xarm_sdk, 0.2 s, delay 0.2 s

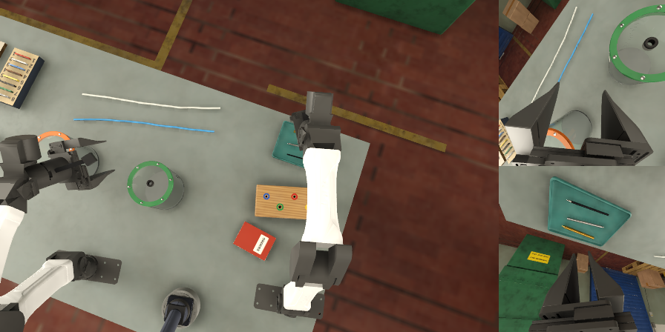R 508 -283 115, 41 1 -91, -36 92 -15, 22. L 365 239 176, 50 -33 -80, -86 -33 -40, 75. Camera 245 -153 997, 19 3 -98, 16 -99 0
right.set_servo_cartesian([507.6, -282.6, 115.4, -170.7, 22.2, -155.2])
right.set_gripper_position(249)
left.set_servo_cartesian([365.5, 239.4, 176.2, -153.5, -26.7, -81.5])
left.set_gripper_position(850)

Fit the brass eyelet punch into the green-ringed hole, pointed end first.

right.set_servo_cartesian([527.2, -275.1, 100.7, -164.0, 13.4, -141.0])
